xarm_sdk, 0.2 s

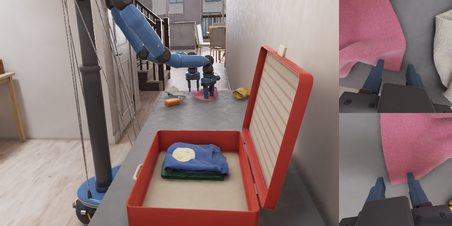R 594 -89 37, 4 2 -100, 88 48 5, 46. L 558 95 36, 5 -2 -100, -93 38 -5, 46. Base. Camera -127 -1844 574, 24 92 -32, 96 -26 -4
right.set_servo_cartesian([594.1, -88.9, 36.5, 177.3, -0.1, 118.8])
right.set_gripper_position(415)
left.set_servo_cartesian([557.7, 94.6, 36.3, -177.1, -0.1, -112.1])
left.set_gripper_position(418)
base.move(0.0, 0.0, 0.0)

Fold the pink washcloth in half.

right.set_servo_cartesian([592.5, -88.3, 22.3, 177.2, 0.4, 119.6])
left.set_servo_cartesian([557.8, 94.5, 22.0, -177.0, -0.1, -112.2])
base.move(0.0, 0.1, 0.0)
